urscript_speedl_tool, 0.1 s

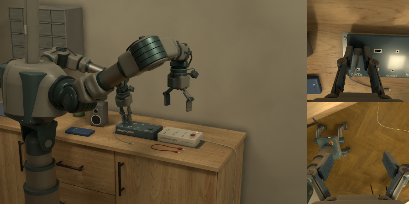R 96 513 1627, 0 100 0, 73 0 -68, 96. L -132 721 2114, 10 97 22, 90 0 -43, 21. Base. Camera 785, 0 29 96, 100 0 0

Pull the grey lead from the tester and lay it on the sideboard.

speedl(in_tool([0.000, 0.000, 0.000, 0.00, 0.00, 0.00]), a=5) # right
rq_move(0) # right
speedl(in_tool([0.000, 0.000, 0.000, 0.00, 0.00, 0.00]), a=5) # left
rq_move(255) # left
set_base([0.000, 0.000, 0.00])
